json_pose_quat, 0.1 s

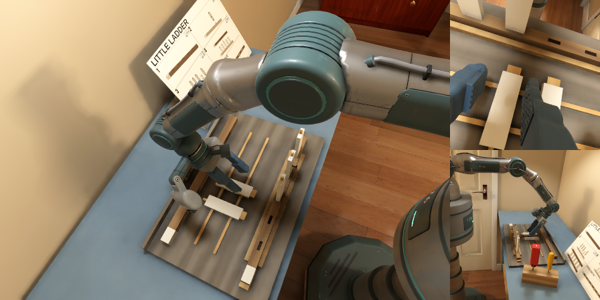R 544 179 90, -58 -17 -80, -28 96 0, 46. Base. Camera 301 381 800, 41 -32 -85, -75 -66 -11
{"arm": {"position": [0.544, 0.179, 0.090], "rotation": [0.313, 0.132, -0.939, 0.044], "gripper": 0.046}, "base": [0.000, 0.000, 0.000]}

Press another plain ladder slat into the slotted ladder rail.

{"arm": {"position": [0.549, 0.181, 0.080], "rotation": [0.327, 0.132, -0.935, 0.045]}}
